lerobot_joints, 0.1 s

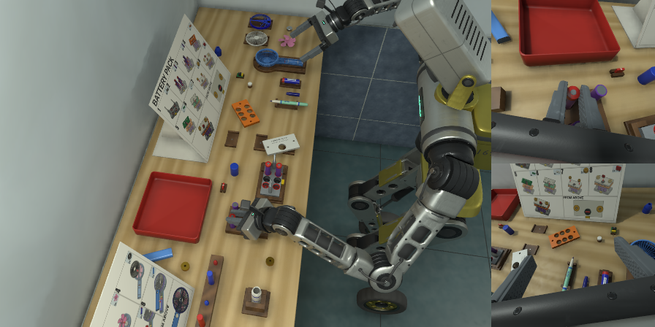R joints -47 87 53 129 -106 43 22, 459 -299 231, 76 30 -57, 37 -93 0, 110. L joints 22 35 -10 99 -135 62 -6, 579 278 77, 74 -27 -62, -34 -94 0, 17. Torso joints 384. Base. Camera 428 859 1224, 10 -55 -83, -99 -17 -1
{"right_j1.pos": -47.3, "right_j2.pos": 87.4, "right_j3.pos": 53.4, "right_j4.pos": 129.1, "right_j5.pos": -106.2, "right_j6.pos": 43.2, "right_j7.pos": 22.5, "right_grip.pos": 100, "left_j1.pos": 21.8, "left_j2.pos": 34.7, "left_j3.pos": -9.5, "left_j4.pos": 99.3, "left_j5.pos": -135.3, "left_j6.pos": 61.8, "left_j7.pos": -6.0, "left_grip.pos": 16, "t1.pos": 383.6, "forward.pos": 0.0, "left.pos": 0.0, "turn_left.pos": 0.0}

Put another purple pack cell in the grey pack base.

{"right_j1.pos": -47.4, "right_j2.pos": 87.4, "right_j3.pos": 53.4, "right_j4.pos": 129.1, "right_j5.pos": -106.3, "right_j6.pos": 43.1, "right_j7.pos": 22.5, "right_grip.pos": 100, "left_j1.pos": 25.8, "left_j2.pos": 35.7, "left_j3.pos": -8.6, "left_j4.pos": 101.5, "left_j5.pos": -133.2, "left_j6.pos": 67.7, "left_j7.pos": -5.0, "left_grip.pos": 8, "t1.pos": 384.2, "forward.pos": -0.1, "left.pos": 0.0, "turn_left.pos": 0.0}
